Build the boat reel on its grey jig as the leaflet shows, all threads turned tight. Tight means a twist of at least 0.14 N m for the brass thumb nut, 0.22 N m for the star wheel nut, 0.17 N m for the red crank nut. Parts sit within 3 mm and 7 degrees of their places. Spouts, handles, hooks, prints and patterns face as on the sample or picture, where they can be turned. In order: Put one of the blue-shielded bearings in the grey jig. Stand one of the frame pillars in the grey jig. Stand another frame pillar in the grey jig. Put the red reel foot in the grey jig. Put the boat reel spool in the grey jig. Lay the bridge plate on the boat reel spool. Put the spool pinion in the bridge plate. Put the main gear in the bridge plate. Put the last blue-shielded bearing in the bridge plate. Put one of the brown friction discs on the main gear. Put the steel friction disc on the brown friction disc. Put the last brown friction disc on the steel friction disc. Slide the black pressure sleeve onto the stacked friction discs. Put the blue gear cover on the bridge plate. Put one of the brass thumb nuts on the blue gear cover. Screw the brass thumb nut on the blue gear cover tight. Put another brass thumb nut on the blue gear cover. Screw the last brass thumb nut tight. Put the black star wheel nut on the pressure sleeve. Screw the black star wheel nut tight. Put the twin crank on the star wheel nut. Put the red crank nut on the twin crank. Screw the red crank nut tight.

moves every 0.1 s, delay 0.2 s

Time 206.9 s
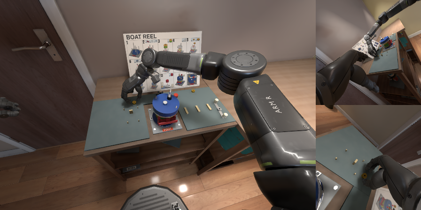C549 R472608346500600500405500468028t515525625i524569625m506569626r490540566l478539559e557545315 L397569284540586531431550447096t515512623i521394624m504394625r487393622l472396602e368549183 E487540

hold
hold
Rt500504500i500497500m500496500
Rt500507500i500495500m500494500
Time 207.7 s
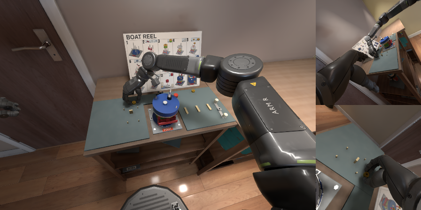C549 R472610346500600500405500468015t515532625i524563625m507561625r490540566l478539559e557546315 L397569284540586531431550447096t515512623i521394624m504394625r487393622l472396602e368549183 E487540

Rt500502499i500499499m500499499
Rt501507497i499498499m500499498r500500498l501500498
Rr500500497
R501499499i499496499m500497499r500500497l501500497
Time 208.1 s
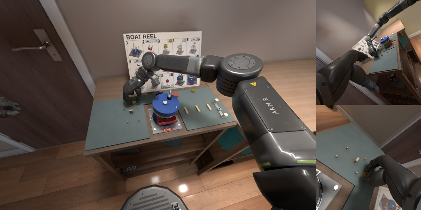C549 R472610346500600500405500468013t515533624i524562625m507561625r490540565l479539558e557546315 L397569284540586531432550447096t515512623i521394624m504394625r487393622l472396602e368549183 E487540

Rt500506499r500500497
Rr500500497l500500498
Rl500500498
hold
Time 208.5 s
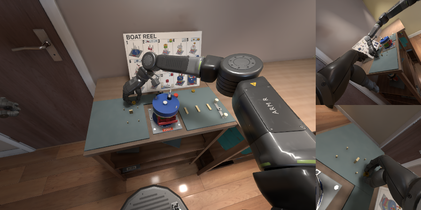C549 R472610346500600500405500468013t515533624i524562625m507560625r490540562l479539556e557546315 L397569284540586531431550447096t515512623i521394624m504394625r487393622l472396602e368549183 E487540

R501495499r500501498l500501498
R501489499
R503480499500493500500
R506472497500481500500
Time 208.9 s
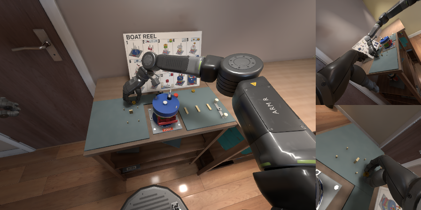C549 R472609346500600500405500468013t515533625i524562625m507560625r490541559l479540554e557546315 L397569284540586531431550447096t515512623i521394624m504394625r487393622l472396602e368549183 E487540

R509467495500470500500e481493499
R514466492500465500500e479490499
R518467490500463500500e481493498
R523469488500463500500e485496499
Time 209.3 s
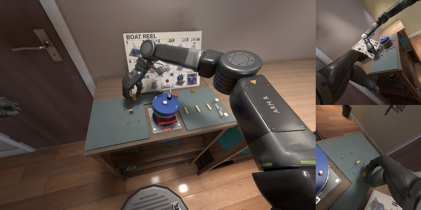C549 R475597345500600500420500439013t515533625i524562625m507560625r490541559l479540553e552543315 L397569283540586531432550447096t515512623i521394624m504394625r487393622l472396602e368549183 E487540

R525471487500463500500
R527473487500463500500
R527475486500463499500
R528477485500463499500e496485497
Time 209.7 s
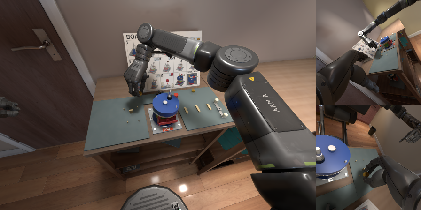C549 R484586340499600500459500409013t515533625i524562625m507560625r490541559l479540553e548540314 L398569283540586531431550447096t515512623i521394624m504394625r487393622l472396602e368549183 E487540

R530480484500463499500e501482497
R532483484500463499500e506478496
R529491486500468499500e507476495
R520500490499475500500e504484496
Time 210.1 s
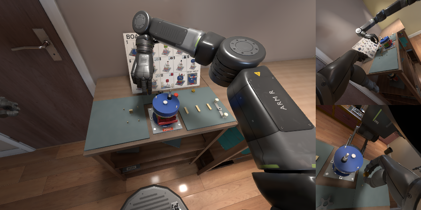C549 R494579335500600501506501400013t515533625i524562625m507560625r490541559l479540553e550534313 L398569284540586531432550447096t515512623i521394624m504394625r487393622l472396602e368549183 E487540

R512506494499485500500e502493498
R505505497500493500500e500499500
Re500500500
hold
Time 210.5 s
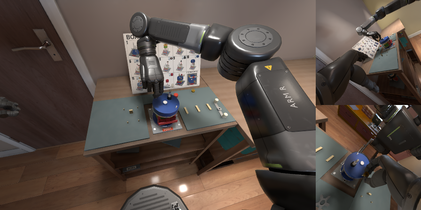C549 R500580332500600500530500405013t515533625i524562625m507560625r490541559l479540553e551530312 L397569284540586531432550447096t515512623i521394624m504394625r487393622l472396602e368549183 E487540

R502498499
hold
hold
hold
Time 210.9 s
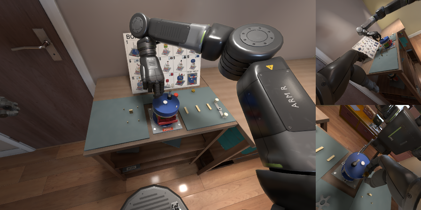C549 R500580332500600500530500405013t515533625i524562625m507560625r490541559l479540553e552530312 L398569283540586531431550447096t515512623i521394624m504394625r487393622l472396602e368549183 E487540

hold
R501501499
R501504499
R501505500
R501505500
R501505499
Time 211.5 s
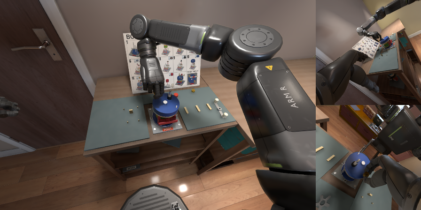C549 R500581332500600500530500405013t515533625i524562625m507560625r490541559l479540553e552531312 L398569283540586531431550447096t515512623i521394624m504394625r487393622l472396602e368549183 E487540

R501505499
hold
hold
R501499499
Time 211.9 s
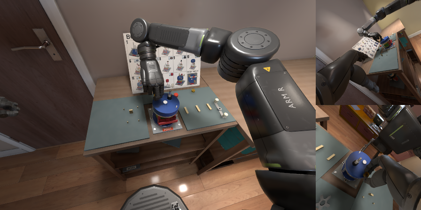C549 R500583332500600500530500405013t515533625i524561625m507560625r490541559l479540553e552532313 L398569283540586531431550447096t515512623i521394624m504394625r487393622l472396602e368549183 E487540

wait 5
R502499499500512500500t500509497m499497499
R502499499500526500500t501516495i499493498m499494498
R502499500500542500500t502522492i499490497m499491497r499501499l500501499e530500499
R502499499500551500500t503522492m500491496r500501498
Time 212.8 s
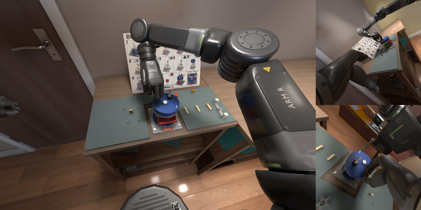C549 R500583332500600500516500401012t514533624i524561625m506560625r490541559l479540553e555532313 L398569283540586531432550447096t515512623i521394624m504394625r487393622l472396602e368549183 E487540

R502499499500557499500t504522492i498490497m500491496r500501498l500501498
R502499499500558498500r500501498
R502498499501559497500t506521492
R502498498502558497500t507521492
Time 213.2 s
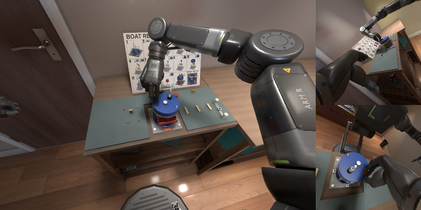C549 R500583332502600500456501410009t512535624i524560625m506558625r490542557l478542552e571532311 L398569283540586531432550447096t515512623i521394624m504394625r487393622l472396602e368549183 E487540

R502499498502558498500e544482478
R502499497503558499500
R502499497503556500500e527465473
R501499496503553500500
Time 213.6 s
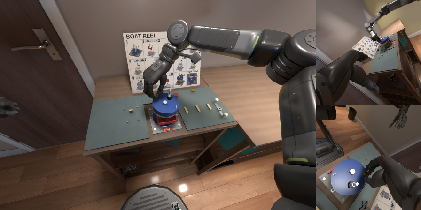C549 R500583332506600499406505466010t513535624i524560625m506558625r490543556l478542551e587526303 L397569283540586531431550447096t515512623i521394624m504394625r487393622l472396602e367549183 E487540

R501499496503548500500e497450473
R500499496503544500500t507521492i498489496e482445473
R499499496503541500500e465439470
R499499496502539499500e452439468
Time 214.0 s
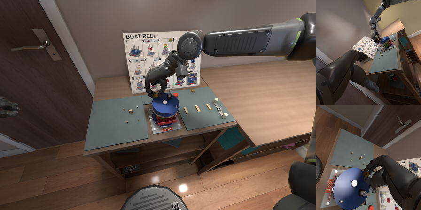C549 R500583332505600500408505540010t513535624i524560625m506558625r490543556l478542551e588508293 L397569283540587531431550447096t515512623i521394624m504394625r487393622l472396602e367549183 E487540

R500499497502537499500e451451472
R500499497502535499500e461470482
R499499497503539499500e472487495
R499499497503546499500t508522492i497489496e477502508
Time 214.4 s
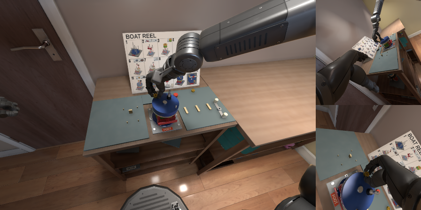C549 R500583332505600499434504575009t513535624i525560625m506558625r490543556l478542551e572490284 L397569283540587531431550447096t515512623i521394624m504394625r487393622l472396602e367549183 E487540

R498499498503553500500e477513520
R498499498504557500500e474522529
R498499499504558499500e465523529
R498499499504558499500e462526528
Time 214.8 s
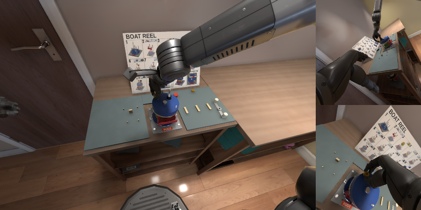C549 R500583331505600499500501600010t514535624i524561625m506558625r490543556l478542551e564494290 L397569284540587531431550447096t515512623i521394624m504394625r487393622l472396602e367549183 E487540

R497499500503558499500e464533529
R498499501503558499500e465535526
R499499501503559499500t508520492i497487495
R499499501503558499500e460514505
